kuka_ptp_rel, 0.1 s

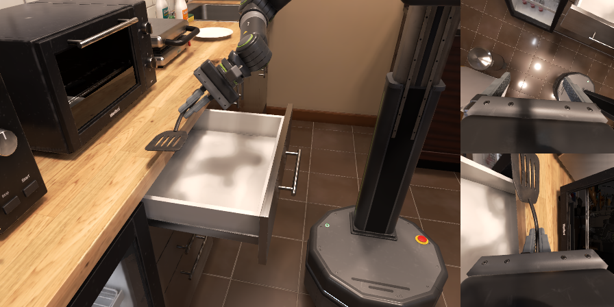R joints -21 49 112 -8 -72 10, 356 -605 210, 39 -71 -59, 4 -62 78, 7. L joints 45 -15 78 12 -108 132, 595 -37 308, 11 -37 -92, -96 -29 1, 110. Torso joints 855. Camera 1041 -317 565, -81 -21 -55, -24 97 -2

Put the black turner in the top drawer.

R: PTP_REL {A1 -0.86, A2 -3.95, A3 1.07, A4 -3.48, A5 -0.66, A6 -0.84}
R: GRIP(0.0)
L: PTP_REL {A1 0.03, A2 -0.01, A3 -0.06, A4 0.00, A5 0.03, A6 0.01}
